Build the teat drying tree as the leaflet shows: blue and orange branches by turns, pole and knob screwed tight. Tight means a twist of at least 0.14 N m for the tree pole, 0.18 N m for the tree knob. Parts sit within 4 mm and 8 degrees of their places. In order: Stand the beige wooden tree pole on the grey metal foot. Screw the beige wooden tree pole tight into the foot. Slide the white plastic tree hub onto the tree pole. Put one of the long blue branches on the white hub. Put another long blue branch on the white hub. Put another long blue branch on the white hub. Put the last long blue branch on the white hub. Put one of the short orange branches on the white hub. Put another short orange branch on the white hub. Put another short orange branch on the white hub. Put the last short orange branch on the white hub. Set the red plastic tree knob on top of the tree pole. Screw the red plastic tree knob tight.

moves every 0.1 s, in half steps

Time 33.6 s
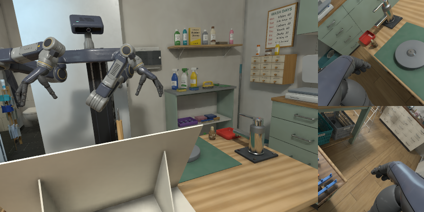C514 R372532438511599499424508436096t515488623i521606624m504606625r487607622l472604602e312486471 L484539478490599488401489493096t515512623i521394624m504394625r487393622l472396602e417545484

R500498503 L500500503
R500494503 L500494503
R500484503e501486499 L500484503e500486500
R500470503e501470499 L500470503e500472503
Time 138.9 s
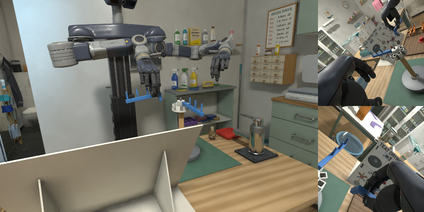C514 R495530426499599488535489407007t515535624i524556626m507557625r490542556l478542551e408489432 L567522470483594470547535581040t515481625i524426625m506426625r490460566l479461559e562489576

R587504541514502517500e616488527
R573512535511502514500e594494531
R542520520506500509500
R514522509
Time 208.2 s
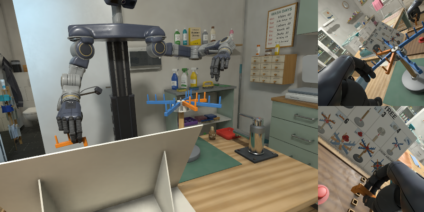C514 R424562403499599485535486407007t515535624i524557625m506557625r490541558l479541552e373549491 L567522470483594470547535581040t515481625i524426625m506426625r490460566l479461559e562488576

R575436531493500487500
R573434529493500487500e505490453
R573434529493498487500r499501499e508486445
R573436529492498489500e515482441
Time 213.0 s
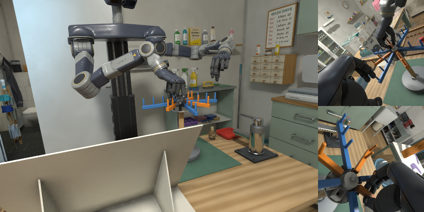C514 R514541426496599486589497454007t515535624i524557625m507557625r490543556l478541551e419521447 L567522470483594470547535581040t515481625i524426625m506426625r490460566l479461559e562488576

R510498493500464497500
R511498494500464497500
R511498494500464500500
R511498497500464500500
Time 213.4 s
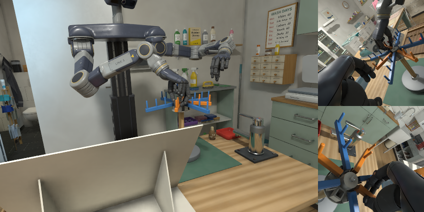C514 R517541424501599486598496480007t515535624i524557625m507557625r490543556l478541551e419519445 L567522470483594470547535581040t515481625i524426625m506426625r490460566l479461559e562488576

R511498497500464500500
R513500499500464500500
R513498499499464499500
R511498500500464497500
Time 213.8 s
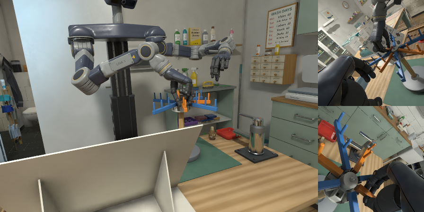C514 R521541424505599486600496507007t515535624i524557625m507557625r490543556l478541551e421516444 L567522470483594470547535581040t515481625i524426625m506426625r490460566l479461559e562488576

R513500502500464500500e517478495
R513500502500466500500
R511498503500468500500
R508498503500472500500
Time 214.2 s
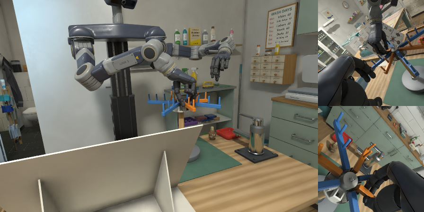C514 R524541425508599488595496532007t515535624i524557625m507557625r490543556l478541551e425512444 L567522470483594470547535581040t515481625i524426625m506426625r490460566l479461559e562489576

R503498503499484499500
R499498501499494499500t501519494i498492498
hold
hold
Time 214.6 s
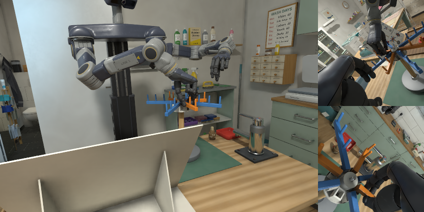C514 R524541425509599488593496537007t515535625i524557625m507557625r490543556l478541551e427511444 L567522470483594470547535581040t515481625i524426625m506426625r490460566l479461559e562488576

Rt501514495i499494498m498491495
Rt500505498i500498499m499497498
Rt500499500i500501500m500501500
R496500499t500498500i500502500m501502500
Rt500497500i500503500m501503500
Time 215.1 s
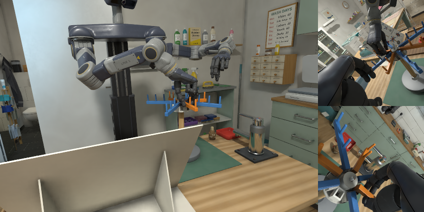C514 R524541425509599488593496537010t516533625i524559625m507558625r490543556l478541551e427511444 L567522470483594470547535581040t515481625i524426625m506426625r490460566l479461559e562489576

Ri500503500m501503500
Rm500502500
Rm499502500r500500503l500500503
R497496503r500499504l500499503
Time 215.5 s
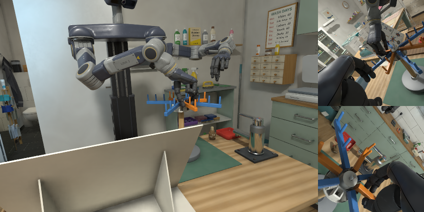C514 R524541425509599488593496536015t516531625i524562625m507561625r490543557l478541552e427511444 L567522470483594470547535581040t515481625i524426625m506426625r490460566l479461559e562489576

R497488503r500498507l501498506
R497476503500502500500t499500500r500499504l500499503
R496454501500510497500r500501503l500500503
R490436501500520494500r500500502l500500502
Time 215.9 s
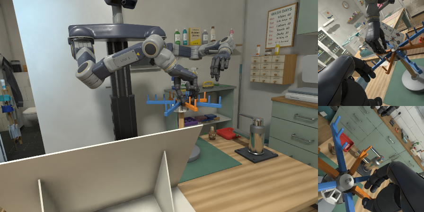C514 R524536425509599488594495533016t515531625i524562625m507562625r490541563l478540557e427509443 L567522470483594470547535581040t515481625i524426625m506426625r490460566l479461559e562489576

R467442501499528490500r500500502
R439458501499532487500
R414480500500534486500r500499501l501500501e415544496
R400496500502534487500r500499501
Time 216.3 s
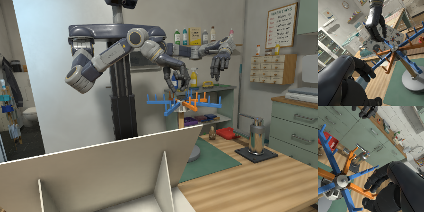C514 R513526424515598484599487511016t515531625i524562625m507562625r490541565l478540558e413515441 L567522470483594470547535581040t515481625i524426625m506426625r490460566l479461559e562488576

R395502499500532489500
R397504500500532489500r500500501l500499501
R398504502500534489500r500500501
R395504502499534490500
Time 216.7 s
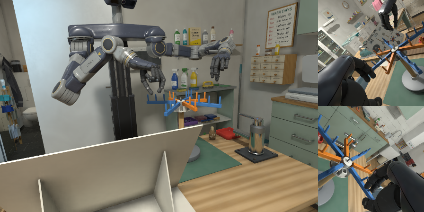C514 R491527424520596480596477486016t515531625i524562625m507562625r490540566l479539560e394529449 L567522470483594470547535581040t515481625i524426625m506426625r490460566l479461559e562489576

R395508499500534492500
R395516496502534493500e443552570
R398530490503534497500
R403542486504532501500
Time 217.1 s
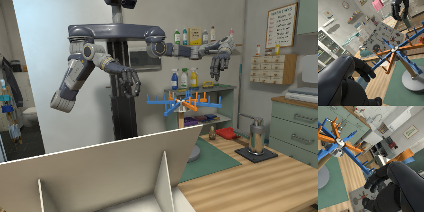C514 R469530423520595475588471461016t515531625i524562625m507562625r490540566l478539560e382541465 L567522470483594470547535581040t515481625i524426625m506426625r490460566l479461559e562489576

R411554483507530504500
R417562481508530506500
R418564479508532509500
R420564478508530509500
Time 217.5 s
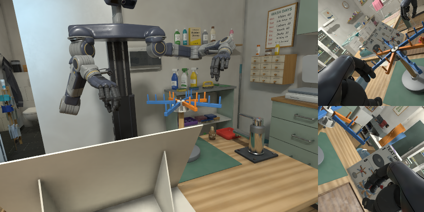C514 R450543418512597477577476440016t515531625i524562625m507562625r490540566l478539560e381550484 L567522470483594470547535581040t515481625i524426625m506426625r490460566l479461559e562489576

R420564478507530507500
R418564479507532507500
R420564481508532509500
R420562478508530509500
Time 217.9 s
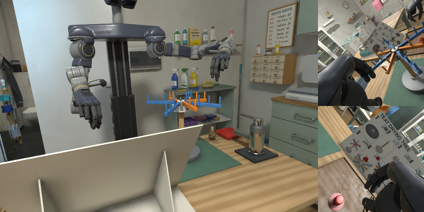C514 R432557414501598481561484423016t515531625i524562625m507562625r490540566l478539560e387554500 L567522470483594470547535581040t515481625i524426625m506426625r490460566l479461559e562488576

R420562478508530506500
R420564478508530506500
R422564478507528507500
R428564481506526506500
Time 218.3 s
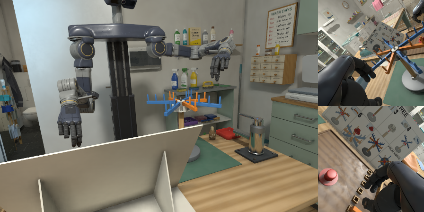C514 R415571409493599488543492410016t515531625i524562625m507562625r490540566l478539560e392555506 L567522470483594470547535581040t515481625i524426625m506426625r490460566l479461559e562488576

R442564487504518504500
R456562490501510501500
R472548494499504501500
R484532498
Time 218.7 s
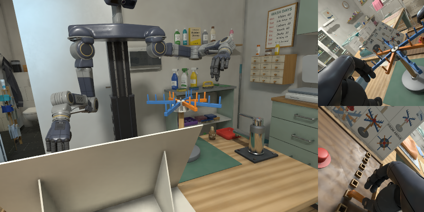C514 R405584406491599491535494406016t515531625i524562625m507562625r490540566l478539560e395555509 L567522470483594470547535581040t515481625i524426625m506426625r490460566l479461559e562488576

R492514500
R496504501500500500500
R499500501
hold
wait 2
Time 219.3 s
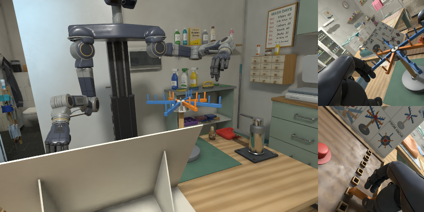C514 R405586406490599491535494406016t515531625i524562625m507562625r490540566l478539560e395555509 L567522470483594470547535581040t515481625i524426625m506426625r490460566l479461559e562488576

R497506500500498500500
R497516500500496500500
R497520500
R499520501
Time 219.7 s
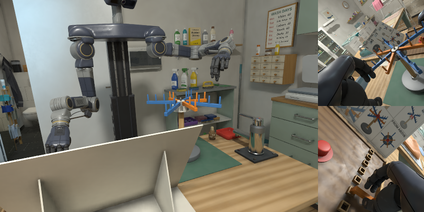C514 R405589406490599491536495407016t515531625i524562625m507562625r490540566l478539560e396555509 L567522470483594470547535581040t515481625i524426625m506426625r490460566l479461559e562489576

R499516501
R499512501
R497506500
hold
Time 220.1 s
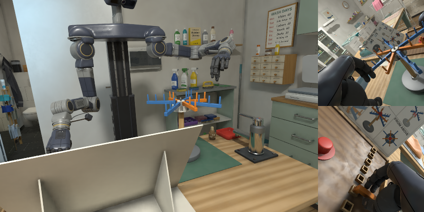C514 R405592406491599491536495407016t515531625i524562625m507562625r490540566l478539560e396555510 L567522470483594470547535581040t515481625i524426625m506426625r490460566l479461559e562488576

hold
R497500503
hold
Rt500505500i500496500m500496500
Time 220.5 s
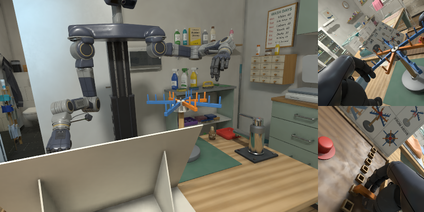C514 R405592406490599491536495407016t515531625i524562625m507562625r490540566l478539560e396555510 L567522470483594470547535581040t515481625i524426625m506426625r490460566l479461559e562488576

Rt500506500i500495500m500495500
Rt500506500i500495500m500495500
Rt500501500i500498500m500499500
Rt501509497i499496498m499497498r500500499l501501499
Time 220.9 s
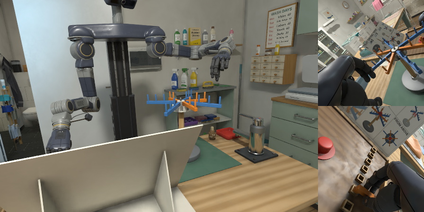C514 R405592406490599490536495407010t515534625i524558626m507559626r490540566l478539560e396555510 L567522470483594470547535581040t515481625i524426625m506426625r490460566l479461559e562488576

Rt502516494i498493497m499493496r500500497l501500497
R497498500t502522491i498491496m499491495l501500497
R497488500t502520492i498490496r500500497l501500497
R499474501m500491496r500500497l501500497
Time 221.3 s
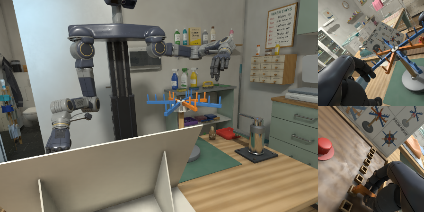C514 R405590406490599491536495407007t515536624i524558625m506558625r490540563l479539556e396555510 L567522470483594470547535581040t515481625i524426625m506426625r490460566l479461559e562489576

R499452501
R501434501r500500497l500500498
R518422507499500496500
R539416515496500493500r500501497l500500498e475498483
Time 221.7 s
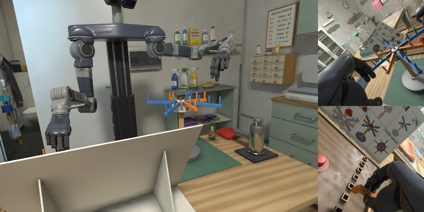C514 R408575407492599489536493407007t515536624i524558625m507558625r490540560l479539554e393555507 L567522470483594470547535581040t515481625i524426625m506426625r490460566l479461559e562488576

R558422519494500491500e480498486
R568430523494500489500
R577434525493498487500r500501498l500501499
R577436525493500487500
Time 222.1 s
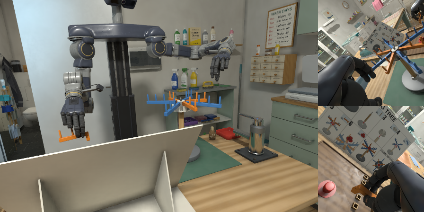C514 R424560411500599484536485408007t515536624i524558625m507558625r490541557l479540552e390555504 L567522470483594470547535581040t515481625i524426625m506426625r490460566l479461559e562488576

R576436524493500487500
R576436524493500487500r499501499l500501499
R575436525493500487500
R575436525493498487500
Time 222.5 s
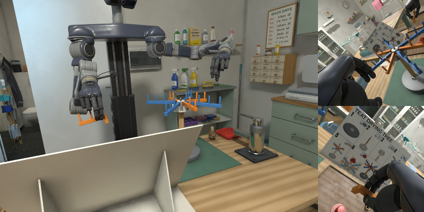C514 R442546416509597479534477409007t515536624i524558625m507558625r490542556l478541551e386553494 L567522470483594470547535581040t515481625i524426625m506426625r490460566l479461559e562488576

R577436525493498487500e488476411
R579438524494500489500
R582444524497500491500
R589454525500500497500
